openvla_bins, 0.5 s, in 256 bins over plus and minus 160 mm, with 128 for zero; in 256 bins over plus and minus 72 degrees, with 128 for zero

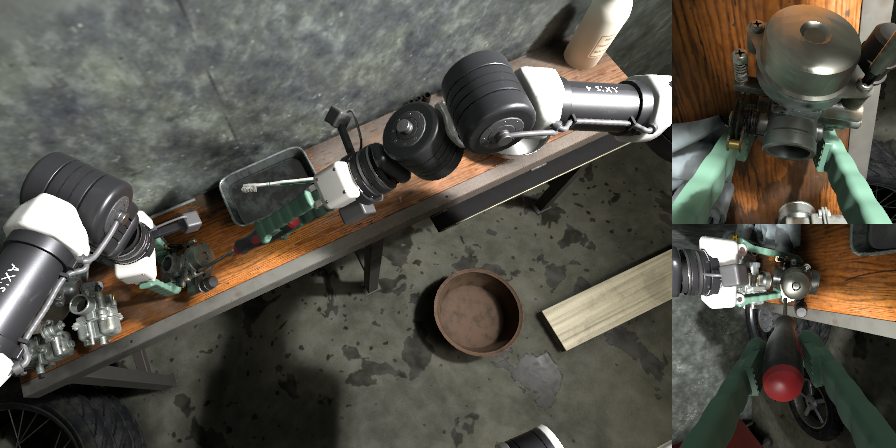R -88 6 666, -76 41 50, 51 -10 86, 26. L -297 87 816, 2 37 93, 21 91 -37, 42. Camera 805, -5 -37 -93

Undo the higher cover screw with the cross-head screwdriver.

128 128 128 203 89 78 1 128 128 128 128 128 128 69
